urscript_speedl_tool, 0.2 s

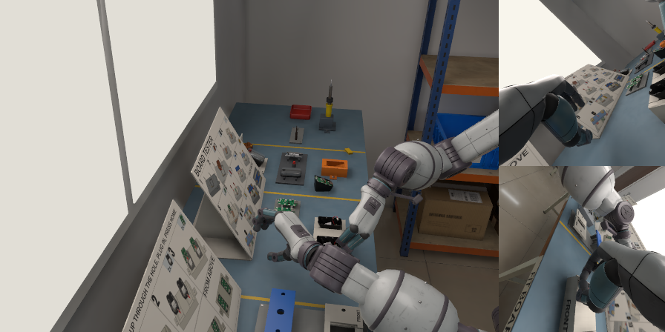R 247 816 1014, -45 88 14, -43 -7 -90, 0, tips 24 48 134, 28 66 136, 9 56 80. L 48 771 982, -51 70 49, 30 68 -67, 57, tips 21 -19 153, 30 -97 155, 5 -97 154. Base. Camera 1660, 0 49 87, 100 0 0

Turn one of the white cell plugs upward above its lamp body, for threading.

speedl(in_tool([-0.004, 0.002, -0.011, 0.11, 0.66, 0.05]), a=5) # right
rq_move(254) # right
set_thumb([0.000, 0.000, 0.000]) # right
set_index([0.000, 0.000, 0.000]) # right
set_middle([0.000, 0.000, 0.000]) # right
speedl(in_tool([0.000, 0.000, 0.000, 0.00, 0.00, 0.00]), a=5) # left
rq_move(133) # left
set_thumb([0.000, 0.000, 0.000]) # left
set_index([0.000, 0.000, 0.000]) # left
set_middle([0.000, 0.000, 0.000]) # left
set_base([0.000, 0.000, 0.00])
